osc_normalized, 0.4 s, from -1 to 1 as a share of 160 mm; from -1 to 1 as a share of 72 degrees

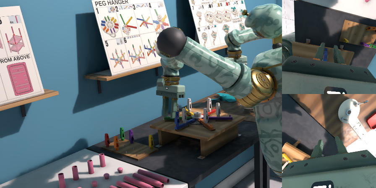R 468 -263 191, 1 -1 -100, -54 -84 0, 40. L 456 272 170, 1 18 -98, 100 -3 0, 28. Base. Camera -442 1325 610, 68 -69 -24, -72 -69 -9

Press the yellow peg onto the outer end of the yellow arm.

[0.000, 0.000, 0.000, 0.000, 0.000, 0.000, 0.27, 0.234, 0.084, -0.156, -0.067, 0.007, 0.002, 0.49, 0.000, 0.000, 0.000]
